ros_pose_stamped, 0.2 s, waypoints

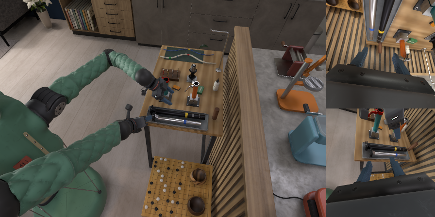R 542 383 206, 12 81 -57, 86 20 47, 50. L 610 579 191, 64 25 -73, -23 97 13, 70. Camera 855 -146 1051, -23 58 -78, 93 38 0
right_pose: {position: {x: 0.5418, y: 0.3832, z: 0.2057}, orientation: {x: -0.465, y: -0.754, z: -0.427, w: 0.182}}
right_gripper: {position: 0.0503}
left_pose: {position: {x: 0.6096, y: 0.5791, z: 0.1909}, orientation: {x: -0.083, y: 0.926, z: 0.103, w: 0.353}}
left_gripper: {position: 0.0702}

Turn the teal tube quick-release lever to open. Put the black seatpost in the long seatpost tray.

finished: true
